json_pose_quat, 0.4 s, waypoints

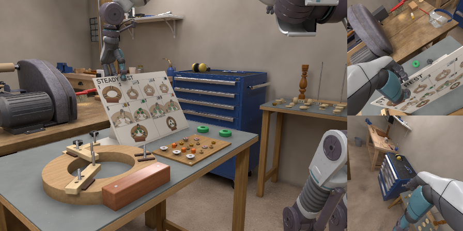R 599 53 573, 0 0 -100, 100 0 0, 119, tips 21 -14 152, 30 130 154, 6 130 155. L 232 824 251, -31 -36 -88, -58 -66 48, 17, tips 22 -39 153, 34 -77 154, 9 -77 154. Base. Camera -887 663 373, 97 -5 -24, -5 -100 0
{"right": {"position": [0.599, 0.053, 0.573], "rotation": [0.001, 0.707, 0.707, 0.001], "gripper": 0.119, "thumb": [0.021, -0.014, 0.152], "index": [0.030, 0.130, 0.154], "middle": [0.006, 0.130, 0.155]}, "left": {"position": [0.232, 0.824, 0.251], "rotation": [0.232, 0.906, -0.343, -0.084], "gripper": 0.017, "thumb": [0.022, -0.039, 0.153], "index": [0.034, -0.077, 0.154], "middle": [0.009, -0.077, 0.154]}, "base": [0.000, 0.000, 0.000]}

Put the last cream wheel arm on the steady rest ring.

{"left": {"gripper": 0.010, "thumb": [0.021, -0.043, 0.153], "index": [0.034, -0.072, 0.154], "middle": [0.009, -0.070, 0.154]}}
